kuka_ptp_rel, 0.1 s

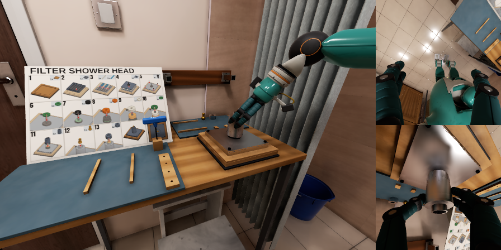R joints -38 60 44 127 78 -59 -93, 296 -502 102, 55 9 -83, -13 99 2, 44, tips 0 -30 145, 12 31 146, -12 30 147. L joints 122 78 -67 115 -53 101 -17, 342 184 389, 0 -7 -100, 4 -100 7, 126, tips 0 75 145, 12 -74 147, -12 -74 147. Torso joints 465. Base. Head -52 22. Camera 165 -73 251, 58 -73 -37, -78 -62 0

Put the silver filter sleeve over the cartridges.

R: GRIP(45.4)
R: SET_thumb({thumb_x 0.0, thumb_y -17.0, thumb_z 4.1})
R: SET_index({index_x 0.0, index_y 15.2, index_z 3.1})
R: SET_middle({middle_x 0.0, middle_y 15.3, middle_z 3.2})
